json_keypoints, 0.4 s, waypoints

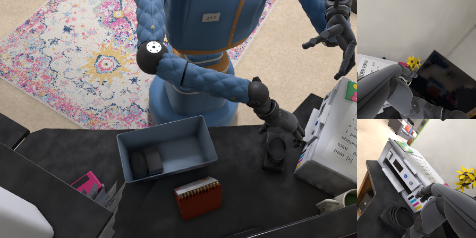R 647 38 136, 13 3 -99, 46 88 9, 90, tips 16 -7 124, 28 100 125, 6 100 125, -17 101 121. L 544 145 357, 43 -84 -32, -88 -47 6, 96, tips 17 13 122, 29 -106 124, 6 -107 125, -18 -107 121. Camera 955 -405 1009, -44 15 -88, 26 96 3
{"right": {"points": [632.0, 34.2, 255.1, 622.0, -10.6, 131.3, 672.6, 86.9, 141.0], "thumb": [16.5, -6.8, 123.7], "index": [28.4, 99.9, 124.7], "middle": [5.6, 100.2, 124.8], "ring": [-17.4, 100.8, 121.4]}, "left": {"points": [492.1, 246.5, 395.3, 493.2, 117.8, 360.5, 595.2, 172.7, 354.0], "thumb": [16.8, 12.6, 122.0], "index": [29.1, -105.9, 123.5], "middle": [5.6, -106.9, 124.6], "ring": [-18.0, -107.0, 121.0]}}

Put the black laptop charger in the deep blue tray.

{"right": {"points": [645.4, 49.5, 164.1, 630.2, 5.4, 40.6, 681.1, 102.5, 48.6], "thumb": [16.6, -6.7, 123.8], "index": [28.9, 99.8, 124.7], "middle": [5.6, 100.1, 124.7], "ring": [-17.8, 100.9, 121.4]}, "left": {"points": [492.1, 246.4, 395.5, 493.1, 117.8, 360.5, 595.2, 172.6, 354.2]}}
